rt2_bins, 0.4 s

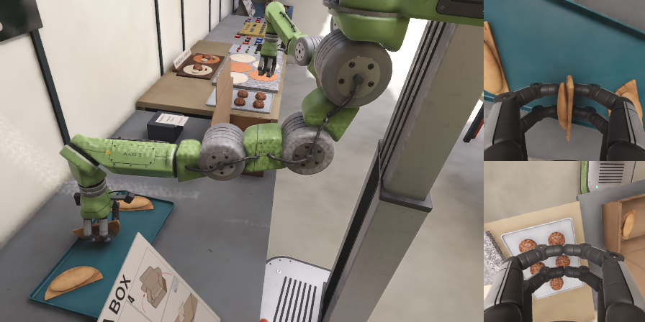R 403 -545 194, 0 14 -99, 2 99 14, 0, tips 19 -7 130, 18 6 131, -18 6 130, -18 -7 130. L 583 337 31, 0 -1 -100, -39 92 -1, 14, tips 19 15 129, 18 -14 129, -18 -16 129, -18 16 129. Base. Camera 95 776 697, 23 -78 -58, -94 -32 7

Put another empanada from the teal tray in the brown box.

0 128 128 128 128 128 128 255 128 128 128 128 128 128 128 128 128 128 128 128 109 89 164 128 128 121 233 128 128 128 128 128 128 128 128 128 128 128 128 128 128 128
